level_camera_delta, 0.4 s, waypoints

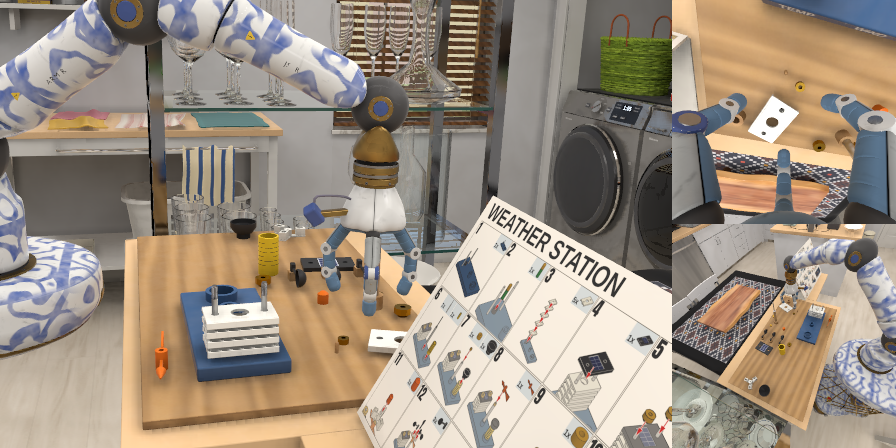R 55 359 962, -2 100 0, 3 0 100, 93, tips 0 -55 147, 47 27 146, -47 27 146. Base. Camera 1336, 1 27 96, 100 -3 0

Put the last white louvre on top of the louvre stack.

R552539514500511498501t500500500i500500500m500500500 B500500500
